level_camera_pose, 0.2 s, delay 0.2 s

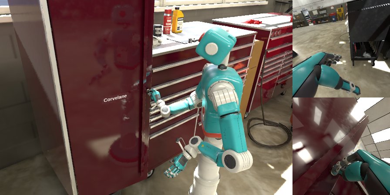R 33 612 1255, -58 15 80, -9 -99 12, 0, tips 8 28 81, 13 27 80, 2 38 83, -9 38 80, -18 30 72. L 120 731 753, -63 74 23, 35 0 94, 63, tips 10 8 81, 14 -69 82, 3 -70 83, -8 -70 80, -19 -69 68. Camera 1610, 1 46 89, 100 -3 0
R508653564442515580491401512000t500500500i500500500m500500500r500500500l500500500 L530683438437574523535500594063t500500500i500500500m500500500r500500500l500500500

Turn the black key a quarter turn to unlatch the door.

R515653548454515587493401513000t512531475i499494497m502477483r501491496l500501500
